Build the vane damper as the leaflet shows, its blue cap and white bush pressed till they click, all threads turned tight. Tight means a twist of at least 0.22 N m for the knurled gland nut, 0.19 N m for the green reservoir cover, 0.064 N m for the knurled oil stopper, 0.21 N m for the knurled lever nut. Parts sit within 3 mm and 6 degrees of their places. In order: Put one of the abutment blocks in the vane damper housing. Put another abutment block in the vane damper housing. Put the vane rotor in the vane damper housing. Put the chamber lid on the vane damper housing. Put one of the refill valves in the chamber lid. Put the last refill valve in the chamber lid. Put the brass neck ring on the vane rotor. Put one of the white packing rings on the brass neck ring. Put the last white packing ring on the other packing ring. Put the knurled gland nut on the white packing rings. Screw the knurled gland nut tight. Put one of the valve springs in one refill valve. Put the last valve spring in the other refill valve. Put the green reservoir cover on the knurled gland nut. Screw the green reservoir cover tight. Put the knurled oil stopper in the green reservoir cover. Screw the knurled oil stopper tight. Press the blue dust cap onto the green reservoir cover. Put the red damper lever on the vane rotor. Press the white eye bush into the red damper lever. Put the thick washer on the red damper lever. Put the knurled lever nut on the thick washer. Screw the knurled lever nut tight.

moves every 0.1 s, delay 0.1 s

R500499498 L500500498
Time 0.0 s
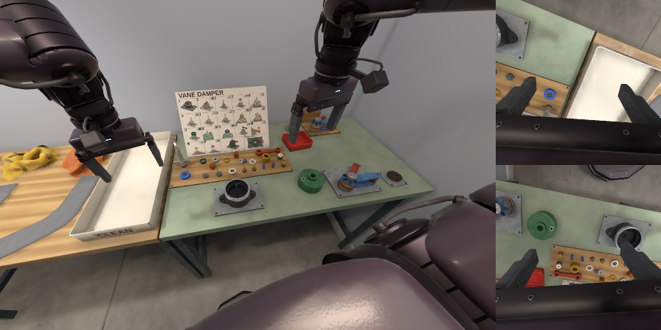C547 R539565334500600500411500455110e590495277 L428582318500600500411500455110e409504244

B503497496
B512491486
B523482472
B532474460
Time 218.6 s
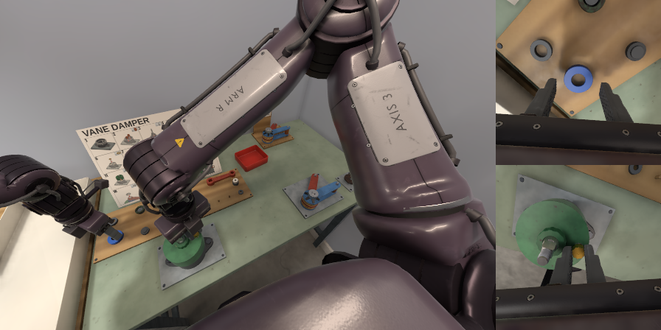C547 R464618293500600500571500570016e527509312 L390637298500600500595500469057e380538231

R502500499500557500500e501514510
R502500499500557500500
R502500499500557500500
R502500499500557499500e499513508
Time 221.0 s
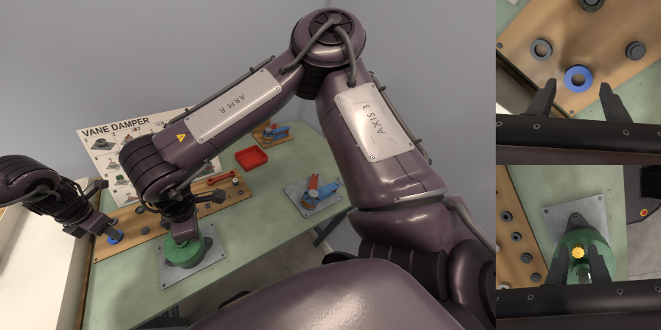C547 R464618293500600500543500410024e527519319 L390637298500600500595500469057e380538231

R502499500500443501500
R501499500500443501500
R501499500500443500500e497487489
R501499499500443500500
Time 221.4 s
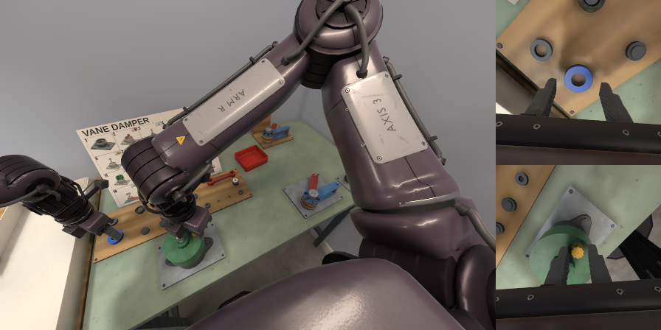C547 R464618293500600500597500476025e527513315 L390637298500600500595500469057e380538231

R501499499500443500500e497487488
R502500500500443500500
R502500500500443500500e497488488
R502500499499443500500
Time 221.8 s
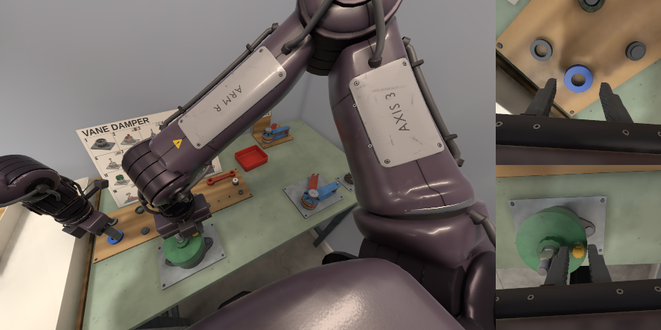C547 R464618293500600501581499559024e526507309 L390637298500600500595500469057e380538231

R501500499499443500500e496488486
R501499499500443501500
R502499499500443501500
R501499499500444501500e494490485
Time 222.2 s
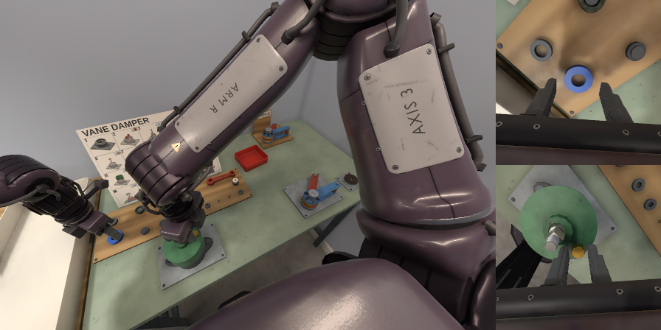C547 R464618293500600500506500600024e525501303 L390637298500600500595500469057e380538231

R501500500500444500500
R502500500500443500500
R501499500500443500500
R501499499500443500500e496496490
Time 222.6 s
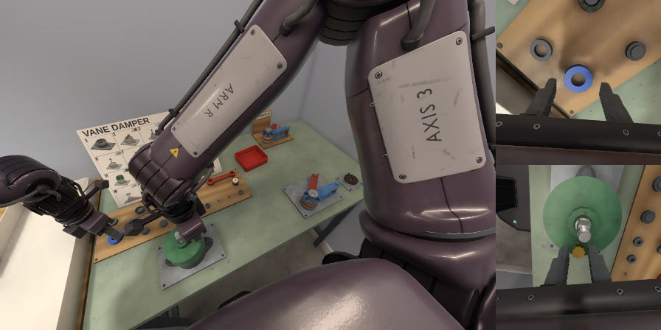C547 R464618293500600500428500569024e523497296 L390637298500600500595500469057e380538231

R502499499500443501500
R502500500499445500500e499500499
R501500500500455500500
R501499499500468500475
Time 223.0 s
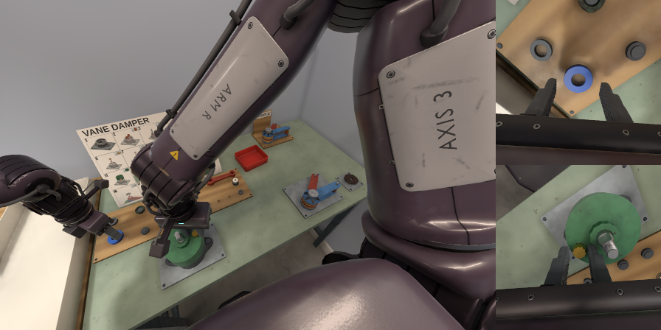C547 R464618293500600500401500490024e522495292 L390637299500600500595500469057e380538231

R502499499500483500500
hold
hold
hold
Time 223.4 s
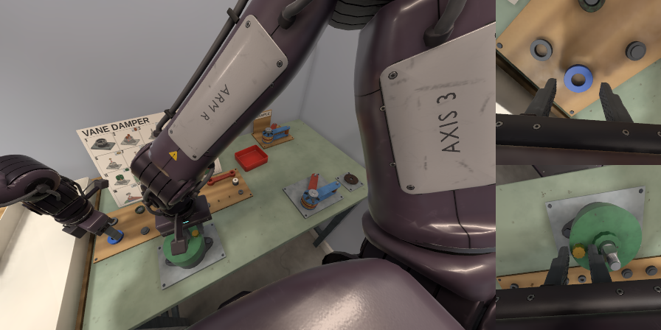C547 R464618293500600500408500461024e522494290 L390637299500600500595500469057e380538231

R502500500500500500500
hold
hold
R502500500500511500500
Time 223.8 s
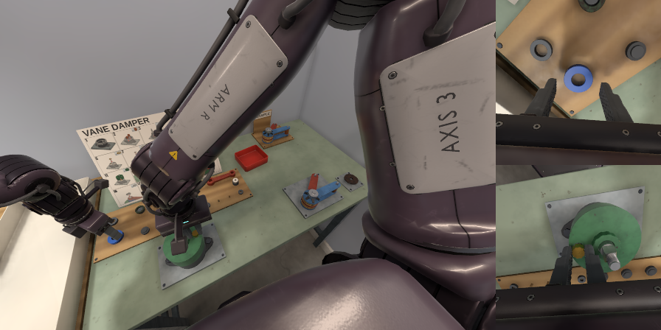C547 R464618293500600500408500460016e522494291 L390637299500600500595500469057e380538231

R502500500500524500500
R502500500500538500500
R502500500500548500500
R502500500500552500500
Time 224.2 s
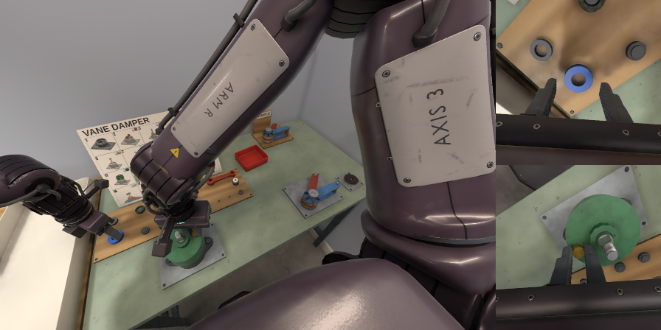C547 R464618293500600500400500504016e523496294 L390637299500600500595500469057e381538231

R502500500500552500500
R502500500500553500500
R502500500500553499500e500510513
R502500500500553499500
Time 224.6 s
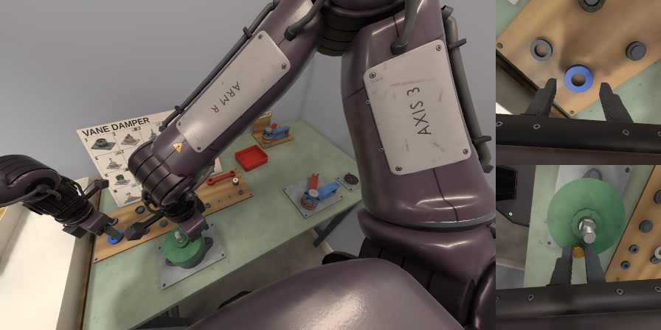C547 R464618293499600500434500575016e525500302 L390637299500600500595500469057e381538231

R502500499501553500500
R502500499500552500500
R502500499500552500500e501512512
R502500499500553500500
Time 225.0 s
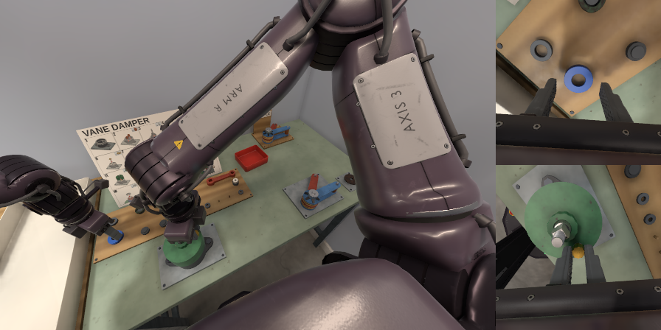C547 R464618293500600500508500600016e526505308 L390637298500600500595500469057e381538231

R502500499500553500500
R502500499500552500500e499512510
R502500499500552500500
R502500499500553500500
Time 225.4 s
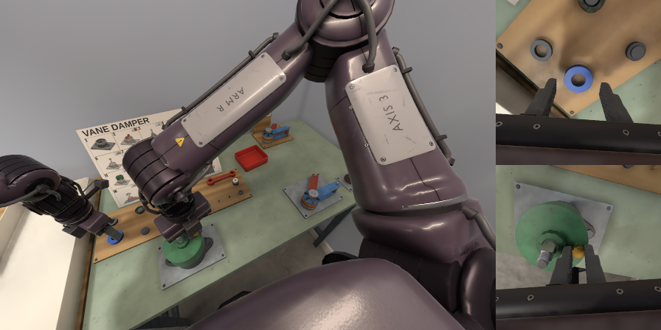C547 R464618293500600500578500563016e527511313 L390637298500600500595500469057e380538231

R502500499500553500500
R502500499500553500500e499512508
R502500499499551500500
R502500499500541499500
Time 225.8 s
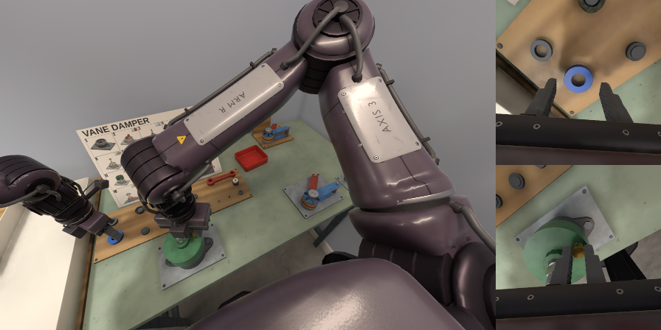C547 R464618293500600500599500487016e527516317 L390637298500600500595500469057e380538231

R502500499500529499510
R502500499500516500508
hold
hold
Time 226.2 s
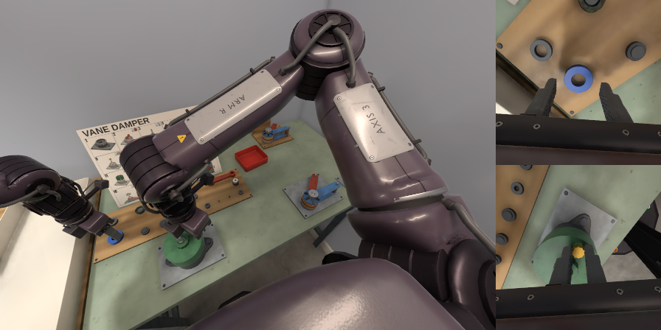C547 R464618293500600500588500452024e527520319 L390637298500600500595500469057e380538231

hold
R501501499
R501503499
R501503500
R501502500500500500476
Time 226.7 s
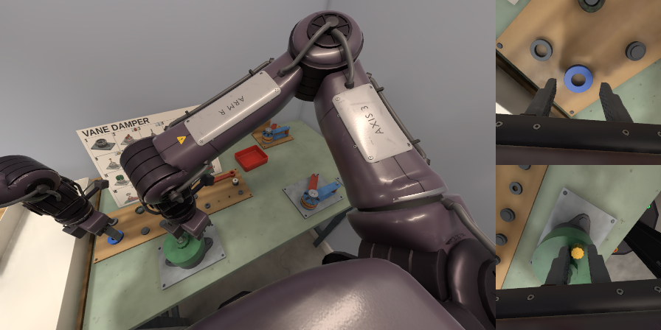C547 R464619293500600500588500452024e527520320 L390637298500600500595500469057e380538231

hold
R502501499
hold
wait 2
R502501499500511500500e499501500
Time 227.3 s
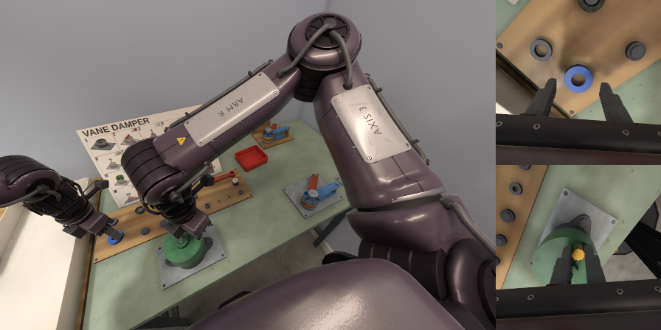C547 R464620293500600500588500452016e527521320 L390637298500600500595500469057e380538231

R502501499500521500500
R502501499500524500500
R502501499500525500500
R502501499500526500500
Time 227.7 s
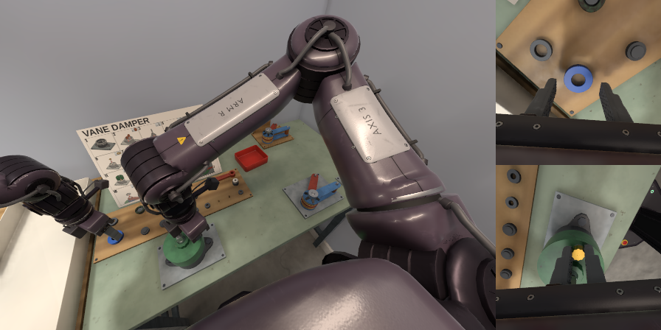C547 R464620293500600500574500432016e527522320 L390637298500600500595500469057e380538231

R502501499500526500500
R502500499499526500500e500505502
R502500499499526500500
R502500499500525500500
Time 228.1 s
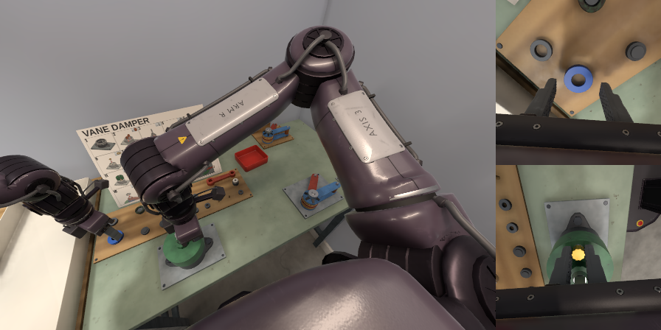C547 R464620293500600500543500410017e527524322 L390637298500600500595500469057e380538231

R501500499500523500500
R501500499500514500500
R501500499500505500500
hold
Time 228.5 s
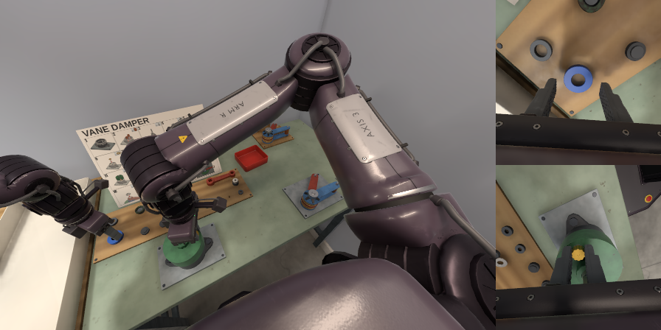C547 R464620293500600500513500401016e527526323 L390637298500600500595500469057e380538231

hold
R502500499500499500510
R502500499500499500508
hold
hold
